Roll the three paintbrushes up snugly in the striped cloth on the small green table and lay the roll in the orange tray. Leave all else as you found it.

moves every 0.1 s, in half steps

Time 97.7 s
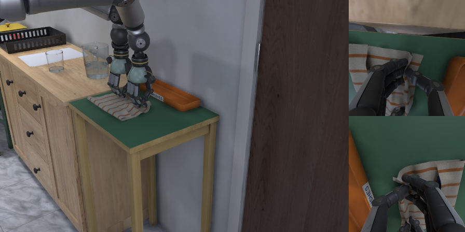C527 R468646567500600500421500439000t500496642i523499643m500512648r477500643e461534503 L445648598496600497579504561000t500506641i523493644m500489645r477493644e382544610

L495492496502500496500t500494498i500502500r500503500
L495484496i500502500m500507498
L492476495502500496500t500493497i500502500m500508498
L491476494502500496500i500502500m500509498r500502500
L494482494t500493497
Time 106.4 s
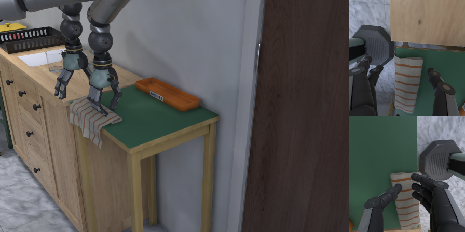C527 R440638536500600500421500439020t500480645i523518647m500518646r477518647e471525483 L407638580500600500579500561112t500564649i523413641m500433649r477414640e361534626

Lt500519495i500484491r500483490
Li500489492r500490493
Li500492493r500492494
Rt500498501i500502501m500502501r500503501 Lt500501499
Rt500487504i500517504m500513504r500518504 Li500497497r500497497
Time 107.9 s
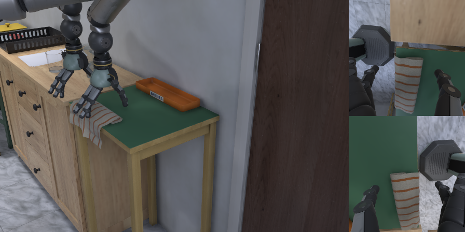C527 R440638536500600500421500439122t500430645i523602630m500569647r477602630e471526483 L407638580500600500579500561122t500571645i523398629m500431647r477398629e361534626

R500502500499500503500t500510499m500490499 L497502499498500501500t500489500m500510500
R502502499t500509499m500490499 Lt500490500m500510500
R501502497501500502500t500508500m500490500 L498502501t500492500m500510500
R499502498501500502500t500507500m500490500 L500502500497500499500t500494500m500510500
R499502498t500506500m500489500 L499502498t500494500m500510500
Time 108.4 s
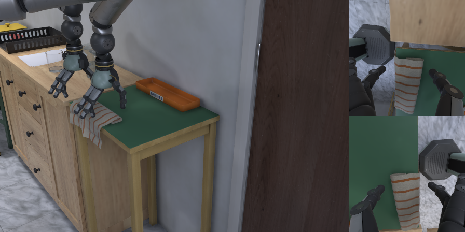C527 R441639537498600500421499439093t500442645i523602629m500553647r477602630e471526482 L407639580500600498579502561093t500558645i523398629m500447647r477398629e360535627

R499502498501500502500t500507500m500489500 Lt500494500m500510500
R501502497t500507500m500488500 L497502499t500493499m500511499
R501502497499500503500t500508500m500488500 L497502499497500499500t500492499m500511499
R501502497t500508500m500488500 L499502498t500492500m500511500
R500502500501500502500t500509500m500488500 L499502498t500492500m500511500
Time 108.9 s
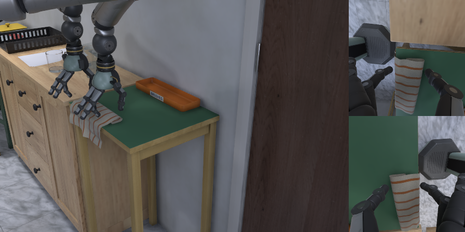C527 R441640536496600500421497439066t500451645i523602629m500536647r477602630e472527481 L407639580500600497579502561068t500549645i523398629m500463647r477398629e359535627

R502502499t500509500m500488500 L497502499498500501500t500491500m500511500
R501502497501500502500t500509500m500494500 L497502499t500491500m500512500
R499502498t500509500m500495500 L497502499498500501500t500491500m500505500
R500502500t500510500m500496500 L498502501497500499500t500490500m500505500
R500502500501500502500t500511500 L498502501t500489500
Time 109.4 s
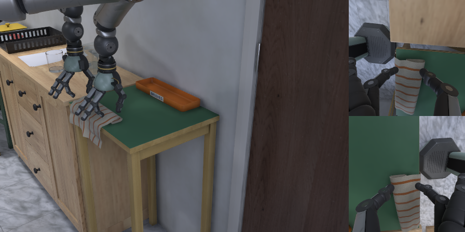C527 R442641537495600501421497439044t500464645i523602629m500525647r477602630e472528480 L406640580499600494579504561044t500536645i523398629m500474647r477398629e358536628

R499502498499500503500t500512500 L499502498t500488500
R501502497499500503500t500503499m500494499 L499502498498500501500t500497499i500500501m500506499r500500501
R501504497t500502499m500499500 L499504498t500499500i500499500m500501500
R501508497t500503499m500501500 L499508498498500501500t500498500m500499500
R499512498501500502500t500504500 L499512498i500501501m500502499
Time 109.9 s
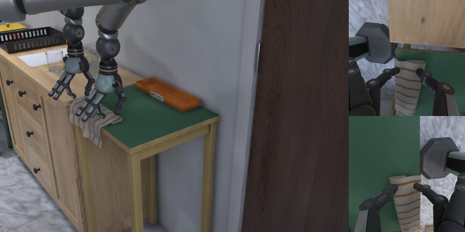C527 R442643536493600501421495439034t500472645i523602629m500523646r477602630e472529480 L406642580499600493579505561034t500529645i523397629m500477646r477398629e358537628

R499516498499500503500 L497516499t500491498i500503503m500512496r500504503
R500520500 L499520498498500501500t500498500i500499499m500499501r500500499
R498520501 L499520498t500499500i500499499
R499516498 L497516499r500497498
R499512498498500501500 L497512499500500500500r500499500
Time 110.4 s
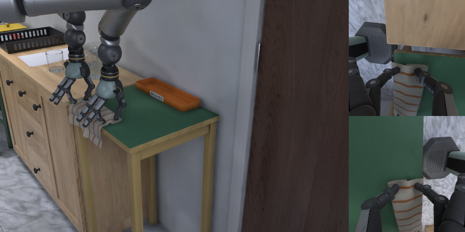C527 R442648537492600500421494439031t500475645i523602629m500524647r477602630e472533481 L406647580498600492579506561030t500526645i523398630m500477647r477397629e358541627

R499506498 L499508498r500499500
hold
hold
R498506497 Lt500501501
Rt500499501
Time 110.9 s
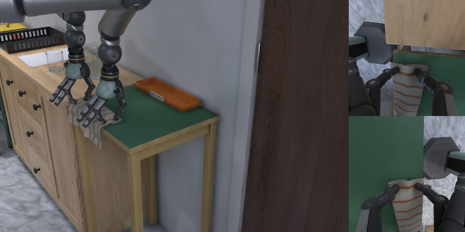C527 R442648537492600500421494439031t500475644i523602629m500524647r477602630e472533481 L407648580499600493579506561030t500525644i523398629m500477647r477398630e358541627

hold
hold
Rt500498501 Lt500502502
R495506496
R493506492499500503500 L495504496e503500498
R489506490 L490504492497500502500t500503501e502500499
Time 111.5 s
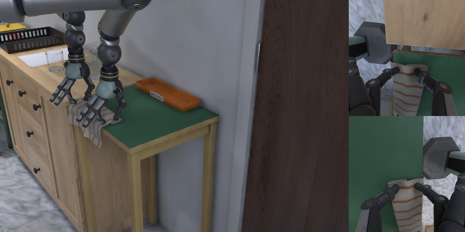C527 R442648536492600500421494439032t500474645i523602629m500524647r477602630e472533481 L406647580499600493579505561030t500525645i523398629m500477647r477398630e358541627

R482506485499500503500t500499501 L484506489e498500501
R476506480501500502500 L480506486497500499500e492508502
R475508478504500500500t500500501 L476508484500500496500e485508507
R474510476507500496500t500501501 L475510482504500491500t500499500e484510508
R474512476513500487500 L472512482510500485500t500498500
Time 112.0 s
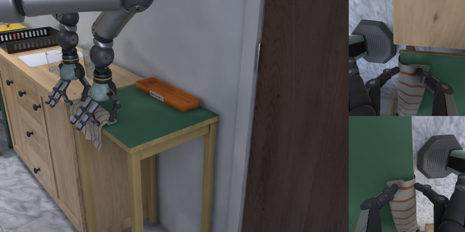C527 R437648533495600505421499439034t500472645i523602629m500524647r477602630e473534477 L403648577504600493579501561034t500529646i523398629m500477647r477398630e355541629

R478516479519502481500t500503500 L475514482514498477500t500497500
R479516480521504478500 L476514484517496473500
R480516482522504475500t500505500 L479514485518496472500t500496500
R482516485522504475500t500506499 L483514487520496471500t500495500
R486514488522504475500t500504499m500498500 L487512489521496473500t500497499m500503499
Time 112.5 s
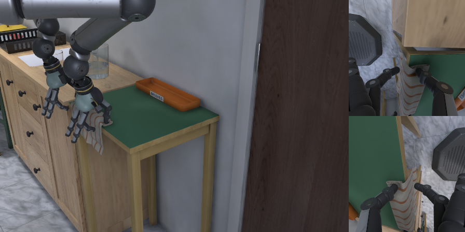C527 R433650530516596524422527443035t500471646i523602629m500524647r477602629e473540478 L399650574527596508575474561034t500529646i523398629m500477647r477398630e353547629

R489512490519504474500t500502499m500495500 L489510490520496476500
R492510491517502478500e482544532 L493508492519496477500t500494498i500501501m500507498r500501500
R495506496515502479500m500495500e484546531 L495504496517498478500t500497499i500500499m500501500r500499499
R499502498513504483500t500506499i500499501m500496499 L499500498515498482500t500494500m500503501
R500498500511504487500t500503499i500500499m500499500 L500498500511498487500t500501500i500499499m500503501e504548479
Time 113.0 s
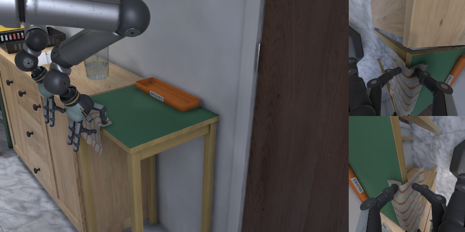C527 R432652529538584539430554453028t500473645i523602629m500518646r477602629e469551486 L398651574548583526563446555026t500525645i523399630m500481646r477400631e359558624

R501496502510502489500t500505500i500500499m500497500 L502496499508498490500t500501500m500504500
R499494503506500491500t500505500i500501499 L502494499505498492500t500496499i500500501m500505498r500499499e474554488
R498492501 L500492500504498495500t500489497i500505504m500512495r500502501e466542497
R497494499t500505500 L500494500t500485495i500506505m500518492r500505504e469530500
R499496498t500505500 L499494498t500487496i500506505m500516493r500507505e479520501
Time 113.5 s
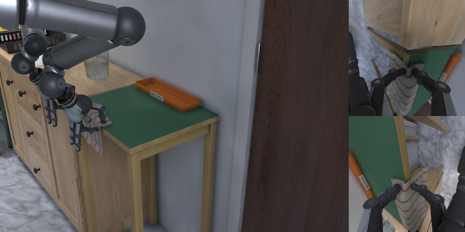C527 R433651530543580543433560456019t500479645i523603629m500515646r477602629e466557490 L398650574553580530560440554005t500517643i523401632m500494642r477403634e352571622

Rt500502499m500498499 Lt500490497i500506505m500511496r500505504e488510500
Rt500506498i500496503m500489496r500498501 Li500506505r500503502
Rt500511496i500494505m500482493r500495504 L501498497t500492498i500507505m500510496r500501501
R497498499t500512495i500494505m500481492r500494505 Li500507504m500511496
Rt500510496i500494505r500494505 Lt500492497i500506504r500502501
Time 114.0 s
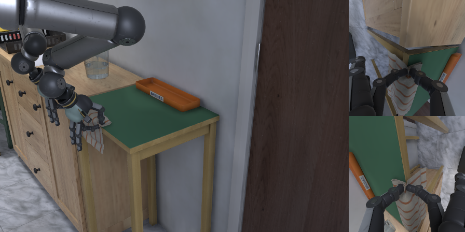C527 R433651530543580543433560456001t500487643i523598633m500505643r477598633e466557490 L398650574553579530560440553001t500514643i523410639m500495642r477410639e350572622

Rt500509497i500494505m500487495r500494505 Lt500491497i500506504m500512495r500501501
Ri500493505r500493505 Li500506504r500501501e494506501
R499496498i500493504r500493505 L502496499i500503502r500502501e482512501
R500494500i500493504m500486494r500494504e500490507 L500494500m500513495r500501500e476514503
R500492500500500500500t500510496i500493504r500495503e503478512 L501490497500500500500t500490496i500499499e486506504
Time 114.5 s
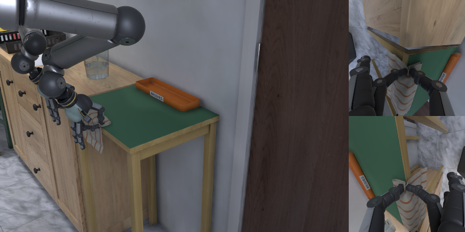C527 R433650529543580543433560456000t500487643i523588640m500505644r477589640e466557490 L398650574552580530560440553001t500513643i523416643m500494643r477415643e347575623

R502488499498500504500i500493504e509468499 L504486495497502502500i500498499m500514494e528466504
R503482501494500506500t500510496i500493504m500485493r500497501e517460485 L503482498495502508500i500499499r500495497e566428509
R507476503492498510500i500494503r500497501e522452475 L507476503496500512500e559418513
R508472505490498511500r500496502 L508470505494500513500t500489496i500499499e535420516
R507468508487498510500r500495502 L509468506493502516500i500502501e520422514
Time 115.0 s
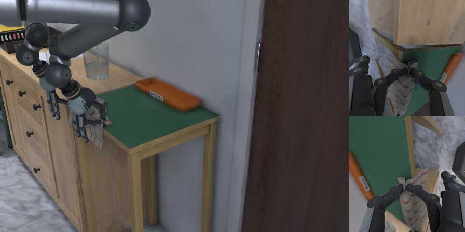C527 R435645530537585538430553452000t500487644i523579645m500505644r477583643e470546487 L400645575547584526564447556000t500513644i523415642m500495643r477413641e357559625

R505468509486498508500r500495502 L510468505493502516500i500503501e514426512
R505474509490500506500i500499500 L510474505496502512500m500515493e509444506
R506484506494500506500r500498501 L507484503498500508500i500503501e508464505
R503492501 L503492501498500504500t500489495i500504502e498484501
hold
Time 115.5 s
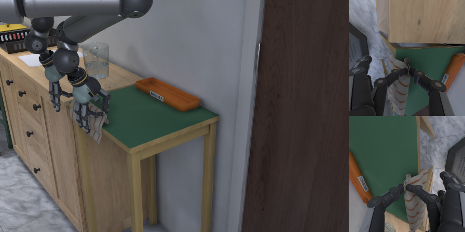C527 R436640532532589532427545448000t500487644i523577645m500505644r477578645e472538483 L402640577539589523569456557000t500513644i523419644m500495644r477412641e360546626

hold
hold
hold
hold
hold
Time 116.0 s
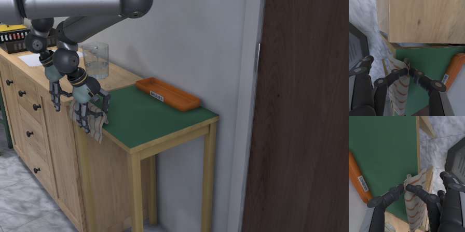C527 R436640532532589532427544448000t500487644i523577645m500505644r477578645e472538483 L402640577538590522570456557000t500513644i523422645m500495644r477412641e359546626

hold
hold
hold
R503492501497500499500 L503492501501500502500e504488500
R508484505496500500500 L507484503e511470498
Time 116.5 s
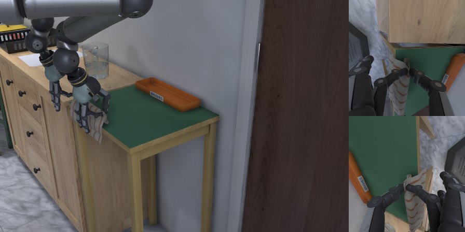C527 R437640532532590531427544447000t500487644i523578645m500505644r477578645e471537483 L402639577538590523570456557000t500513644i523422645m500495644r477412641e360545626

R513474511494500501500 L514474508500500504500e513450494
R520468514492500502500 L522466510500500507500e516436495
R533458520492500502500 L534458517499500510500e513428494
R542456523490500503500 L542458523500500512500e501444497
R555460532492500502500t500511496m500485493 L555460532499500510500e492462502
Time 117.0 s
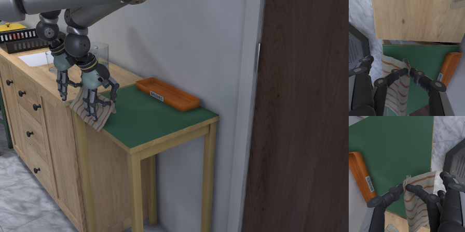C527 R444631537530592524426538444000t500487644i523578645m500505644r477578645e472528479 L410630581532592523573461556000t500513644i523422645m500495644r477412641e363529625

R564468540493500504500 L563468539498500508500e489476505
R576474548496500505500 L575474546496500505500e494484501
R583480548498500504500 L581480549498500504500t500488495e506488494
R587482550498500504500t500512495m500484492 L586480549498500504500
R589482551498500504500 L586482549498502504500
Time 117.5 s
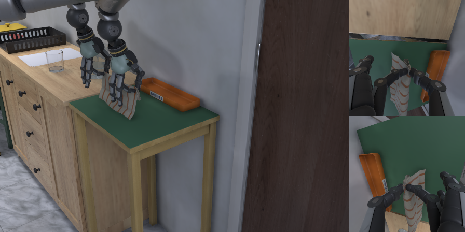C527 R466625550526595520425533443000t500487644i523578645m500505644r477578645e473524474 L431624594526595520575467558000t500513644i523422645m500495644r477412641e364525624

R584482550 L583482548497502502500
R581484549498500501500e492494529 L581486549498500501500
R577488549498500501500 L576490548498500501500e538512477
R575492546498500501500 L572494545
R568500543 L568498543500500500500
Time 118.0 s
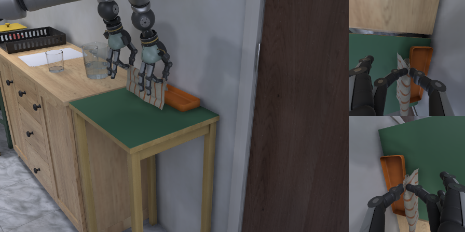C527 R489622563523596518424529442000t500487644i523578645m500505644r477578645e471524482 L454621607523596518576471558000t500513644i523422645m500495644r477412641e372526618

R562502540 L562500540
R557504536 L556502538
R548504532 L549504534
R537504527 L537506527
R529506520 L529506520
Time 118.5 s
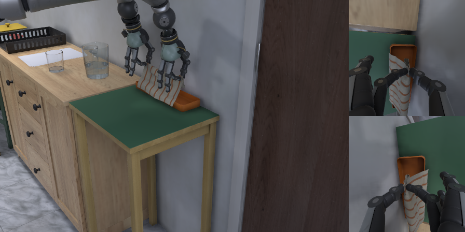C527 R504623573523596518424529442000t500487644i523578645m500505644r477578645e467528493 L469623617523596518576471558000t500513644i523422645m500495644r477412641e382529610

R517506513 L517504513
R510502508 L509502506
L501500502
hold
hold
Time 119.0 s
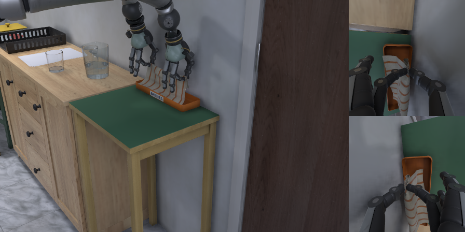C527 R508624575524596518424530442000t500487644i523578645m500505644r477578645e466529496 L472624619524596518576470558000t500513644i523422645m500495644r477412641e384531607

hold
hold
hold
hold
L496496500
hold
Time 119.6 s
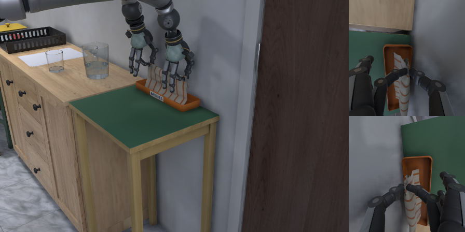C527 R508624575524595518424530442000t500487644i523578645m500505644r477578645e466529496 L472624619524595518576470558000t500513644i523422645m500495644r477412641e384531608

L497498499
hold
hold
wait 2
R495502496 L496502498
R494508494 L495508496
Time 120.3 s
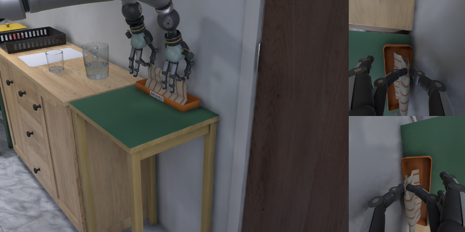C527 R507625575524595518424530442000t500487644i523578645m500505644r477578645e466530496 L472625619524595518576470558000t500513644i523422645m500495644r477412641e384531607

R492518491499500503500 L493518492498498501500
R490526487 L492526491498498504500
R488530484498500504500 L490530487498500504500
R485530483496500505500 L488530484498502504500
R485530483496500505500 L486530485496500505500
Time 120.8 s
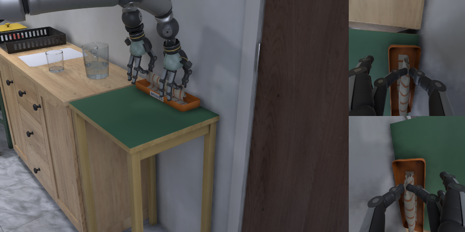C527 R505632572521596516424526441000t500487644i523578645m500505644r477578645e466533495 L470632617521596516577474558000t500513644i523422645m500495644r477412641e385535607

R484528486496500505500 L486528488496500505500
R489524490496500505500 L489524493496500505500
R492522495496500505500 L492522495496500505500
R496520498 L497520499498500504500
R501518502497500502500 L501518502
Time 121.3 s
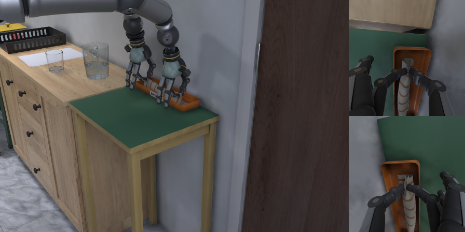C527 R503640570516598513422521440000t500487644i523578645m500505645r477578645e465538497 L469639615516598513578479559000t500513644i523422645m500495644r477412641e387540604

R508514505 L505514504498500501500
R509512506 L508514509
R509510506 L510510508
R507506508 L508506505
R505504504 L504502502
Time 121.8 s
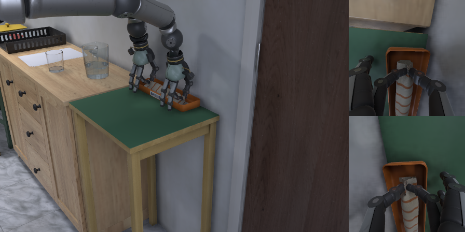C527 R506643573516598512422520440000t500487644i523578645m500505645r477578645e461542503 L472643617516598512578480560000t500513644i523422645m500495644r477412641e391544599

R501502502 L499502503
hold
hold
hold
hold
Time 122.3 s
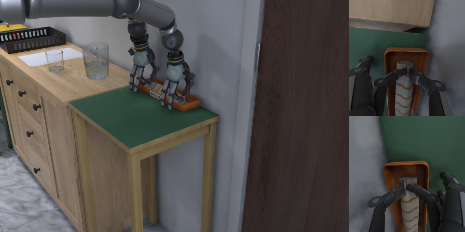C527 R506643573516598512422520440000t500487644i523578645m500505645r477578645e461542504 L472643617516598512578480560000t500513644i523422645m500495644r477412641e392544598

hold
R498496497
hold
hold
hold
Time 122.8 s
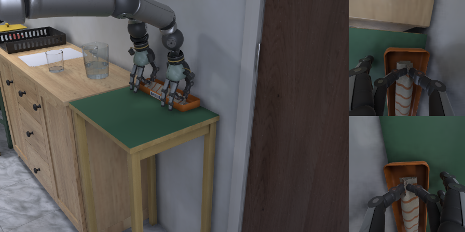C527 R506643573516598512422520440000t500487644i523578645m500505645r477578645e461542504 L472643617516598512578480560000t500513644i523422645m500495644r477412641e391544598

hold
R495498496t500510496i500503499m500486493r500503499 Lt500490496i500498499m500513494r500498499
Rt500504498i500511495m500495497r500512494 Lt500496498i500488494m500504498r500493495
Rt500498500i500520488m500506501r500520488 Lt500502500i500482489m500494501r500493494
Rt500495501i500518488m500510502r500518488 Lt500504501i500484490m500490502r500488490
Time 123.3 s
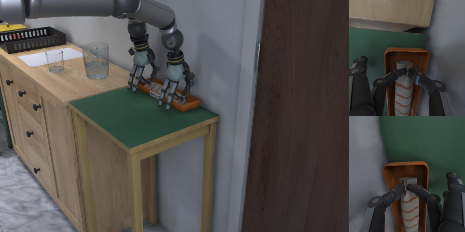C527 R506643573516598512422520440003t500487644i523592638m500508645r477592637e461542504 L472643617516598512578480560004t500514644i523409638m500492645r477406637e391544598

Ri500513491m500511502r500512491 Lt500505501i500488492m500489502
Ri500508493m500507502r500508494 Lt500503501i500491492m500493502
R495498496m500503501 L493498497m500497501
R494498494 L492498495
R493498492 L492496495m500501500
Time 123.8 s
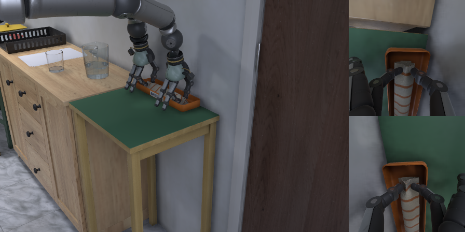C527 R506643572516598512422520440015t500483645i523602629m500516647r477601631e461542503 L472643617516598512578480560016t500517645i523402633m500484647r477398630e391544598

R491496494m500499500r500502498 L491496494
R492494495502500499500 L492494495i500496496
R495494496 L492494495502500499500
R497490495502500499500 L493488497
R496482498 L495482499501500497500
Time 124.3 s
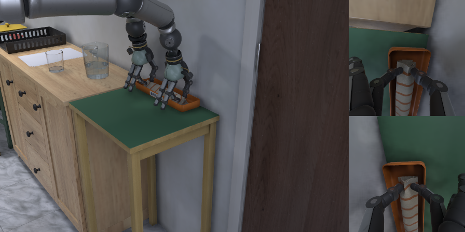C527 R505642572517598513423521440015t500483645i523602629m500515647r477601631e463541500 L471641616517598513578479559015t500517645i523402633m500485647r477398630e390543601

R495474496502500496500 L495474499502500496500i500496496
R492466491 L490466495502500496500
R484460482502500496500 L478460487502500496500
R474454469504500495500 L464456482502500496500i500493494
R464452456t500497500m500504500e526458442 L449454475502500496500t500503500m500497500
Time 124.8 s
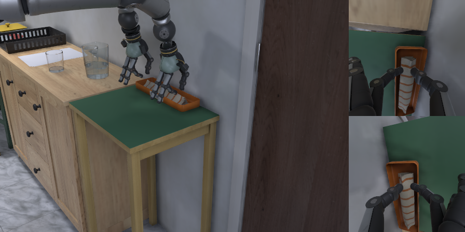C527 R501632567520597516423526441015t500483645i523602629m500515647r477601631e468533491 L465632614520597515577475559015t500517645i523400631m500485647r477398630e383536609

R454454444503500498500 L434452468503500498500i500496496m500496500e452462544
R446456434m500503500 L423454462503500498500i500499499m500497500e446460542
R444458431501500497500t500496500m500503500 L421458462t500504500m500496500
R447460436501500497500t500497500 L426462463501500497500t500503500i500497497m500498500
R452466445502500499500t500496500m500504500 L434466468t500504500i500497497m500496500
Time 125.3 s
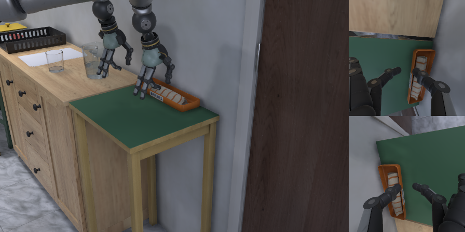C527 R488621552523596518424529442024t500478645i523602629m500520647r477601631e474523471 L447621605523596518576471558024t500521645i523399631m500480647r477398629e368526621

R462474457 L448474476500500500500t500503500
R475480471499500498500 L466482483
R485490483 L480490491501500502500
R493496492
L496498498500500500500
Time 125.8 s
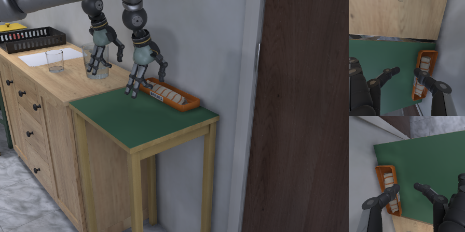C527 R482617544524596518424530442029t500476645i523602629m500523647r477601631e474521464 L439617602523596518576471558029t500524645i523399631m500477647r477398629e363524624

hold
hold
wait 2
R498498501
hold
R498500501
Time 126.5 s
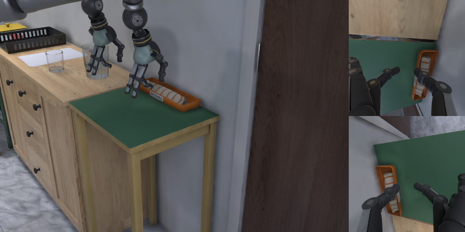C527 R482617545524596518424529442029t500476645i523602629m500523647r477601631e474521464 L439617601523596518576471558029t500524645i523399631m500477647r477398629e363524624

hold
hold
hold
hold
hold
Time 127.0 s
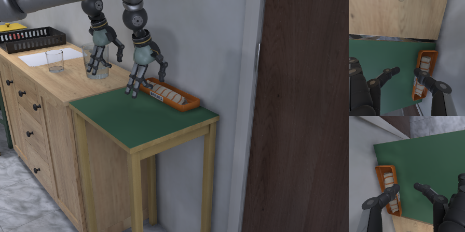C527 R482617545524596518424529442029t500476645i523602629m500523647r477601631e474521465 L439617601523596518576471558029t500524645i523399631m500477647r477398629e363524624

hold
hold
hold
hold
hold
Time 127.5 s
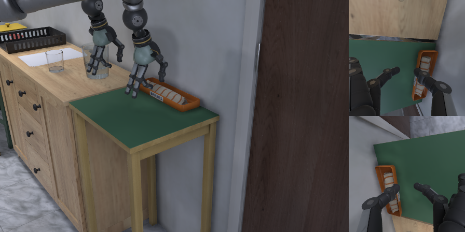C527 R482617545524596518424529442029t500476645i523602629m500523647r477601631e474521465 L439617601523596518576471558029t500524645i523399631m500477647r477398629e363524624

done
